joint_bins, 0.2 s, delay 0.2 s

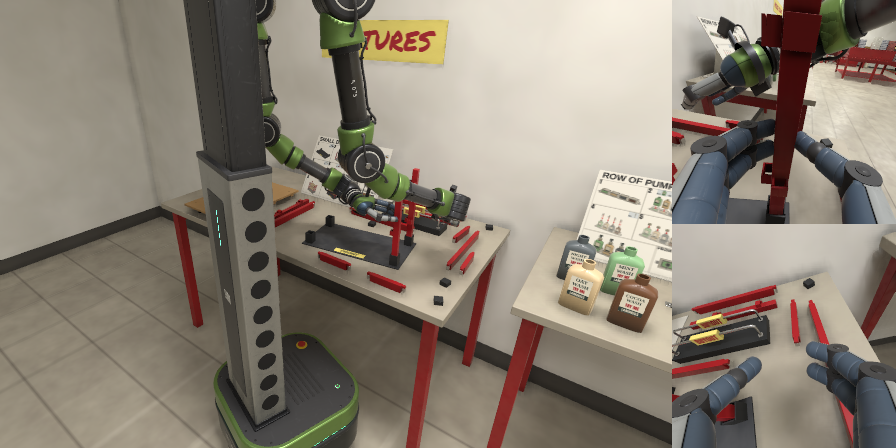R joints 19 3 65 73 -78 13, 566 -199 893, 74 32 -60, 28 -95 -17, 43, tips 0 -31 145, 12 30 146, -12 29 146. L joints -31 -5 64 92 -70 -23, 363 -152 925, 46 -87 -19, -88 -47 0, 14, tips 0 16 145, 12 -14 146, -12 -14 146. Torso joints 811. Base. Camera -483 -1008 1477, 52 73 -44, 82 -57 1

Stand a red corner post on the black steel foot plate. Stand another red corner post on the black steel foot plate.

128 128 128 128 128 128 87 128 128 128 128 128 128 128 128 128 128 130 122 130 128 124 1 128 128 128 128 128 128 128 128 128 128 128 128 128
